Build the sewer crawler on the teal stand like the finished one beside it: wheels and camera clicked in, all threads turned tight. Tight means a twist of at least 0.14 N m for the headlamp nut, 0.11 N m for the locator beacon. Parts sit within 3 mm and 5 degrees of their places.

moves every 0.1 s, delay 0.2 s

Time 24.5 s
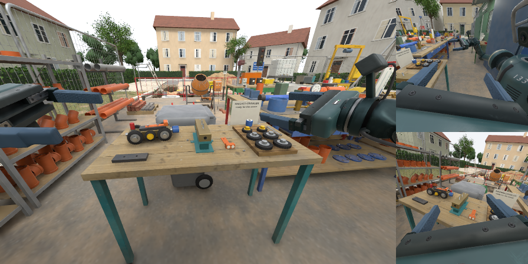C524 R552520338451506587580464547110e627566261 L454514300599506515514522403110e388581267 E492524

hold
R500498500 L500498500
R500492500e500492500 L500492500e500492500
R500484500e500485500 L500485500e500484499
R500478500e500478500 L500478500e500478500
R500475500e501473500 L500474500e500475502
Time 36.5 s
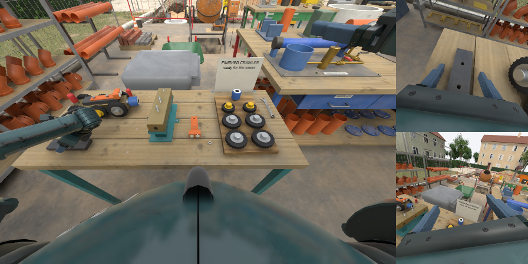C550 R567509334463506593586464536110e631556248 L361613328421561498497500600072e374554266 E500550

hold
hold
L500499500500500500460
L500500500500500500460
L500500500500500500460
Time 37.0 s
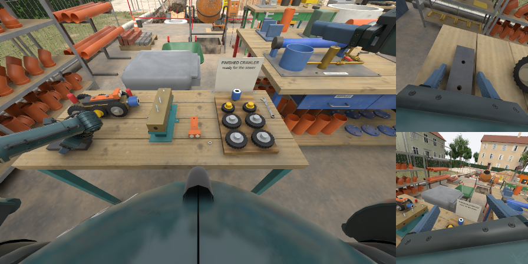C550 R567509334463506593586464536110e631556248 L360615328421561498497500600066e374555266 E500550

L500500500500500500460
L500500500500500500460
L500500500500500500490
L500500500500500500490
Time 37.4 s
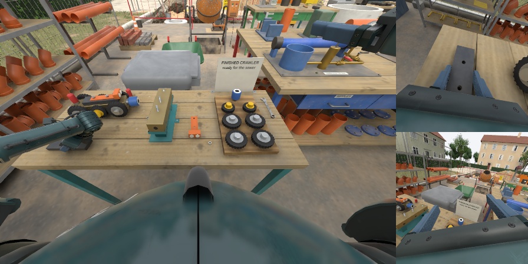C550 R567509334463506593586464536110e631556248 L360615328421561498497500600049e374555266 E500550

L500500500500500500490
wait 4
L500485500
L502470501500502500500
L512460506501508501500
L527460509500516501500
L536467512500522501500
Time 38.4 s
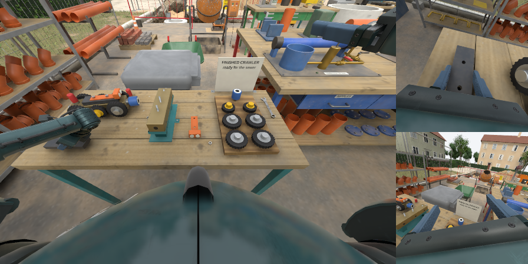C550 R567509334463506593586464536110e632556248 L361607328421561500500500600049e373552263 E500550

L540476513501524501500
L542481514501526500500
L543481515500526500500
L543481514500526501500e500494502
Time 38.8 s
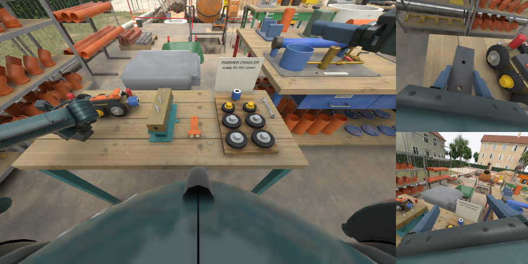C550 R567509334463506593586464536110e631556248 L377596334425561526533500594049e371549262 E500550

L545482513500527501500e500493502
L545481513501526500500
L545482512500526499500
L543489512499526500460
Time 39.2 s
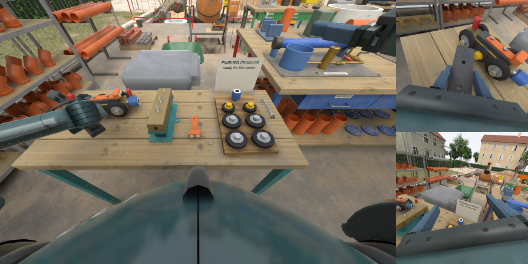C550 R567510334463506593586464536110e631556248 L396588340441560554568500573039e371547263 E500550

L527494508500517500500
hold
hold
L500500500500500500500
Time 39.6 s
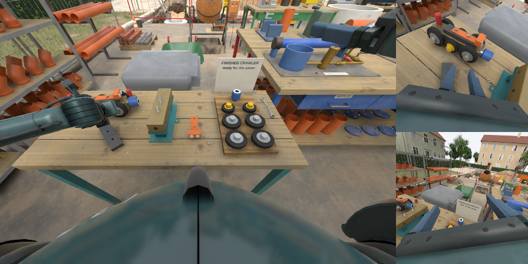C550 R567510334463506593586464536110e631556248 L410584345460560569586500550020e371546263 E500550

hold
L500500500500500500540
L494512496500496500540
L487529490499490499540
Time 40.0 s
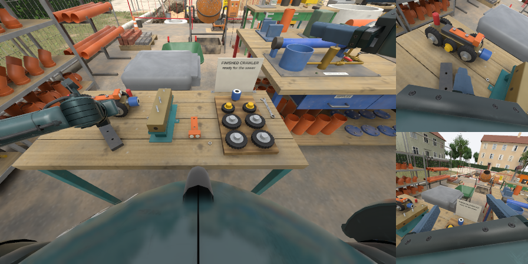C550 R567510334463506593586464536110e631556248 L410583345460560569587500550000e371546263 E500550

L484536488499487499540
L485534488499488500540
L489525490500491500540
L494516494500494500536
